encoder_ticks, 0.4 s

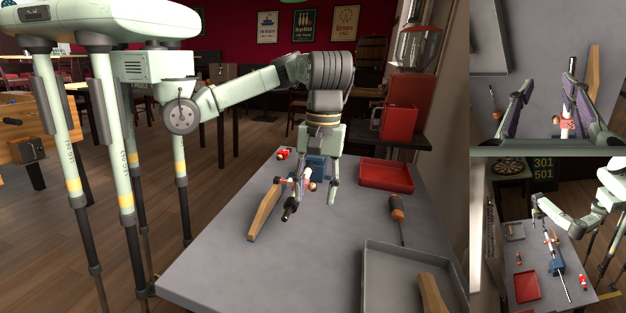R joints -44 108 81 113 70 90 20, 649 -121 900, 1 -1 -100, -100 2 -1, 50. Torso joints 592. Base. Camera 700 -639 1177, -39 85 -36, 91 41 -1
1549,3277,2969,3334,2849,3072,2279,50,592,0,0,2048

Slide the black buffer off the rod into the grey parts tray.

1477,3280,2932,3442,2821,3072,2238,50,592,0,0,2048
